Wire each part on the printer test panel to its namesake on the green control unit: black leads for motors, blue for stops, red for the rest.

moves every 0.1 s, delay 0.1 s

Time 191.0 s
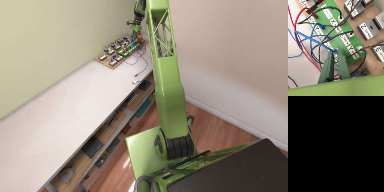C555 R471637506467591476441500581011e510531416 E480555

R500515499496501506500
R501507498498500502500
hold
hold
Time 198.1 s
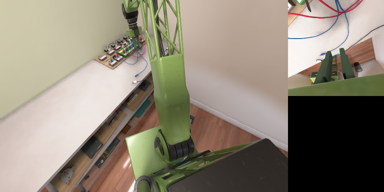C555 R487623454518595474582500557021e503496380 E480555

R503502474491516496500
R503502473491517497500
R503503474491517497500
R503503474491517497500
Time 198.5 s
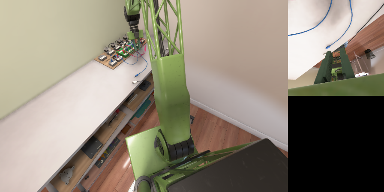C555 R488624442515589458594500534021e504496381 E480555

R502505474491517498500
R503506475491517499500
R503507475491517500500
R502508476491517500500
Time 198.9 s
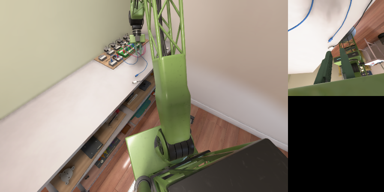C555 R489626432507583445599500512021e507497383 E480555

R501511477491516501500
R501514480491516501500
R501516483491517502500
R500519486491517502500
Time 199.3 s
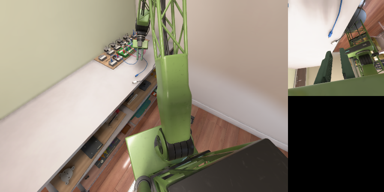C555 R490631420489574434599500483021e512499386 E480555

R500522490491517503500
R499523494491517504500
R499522497492517504500
R498521499493517504500
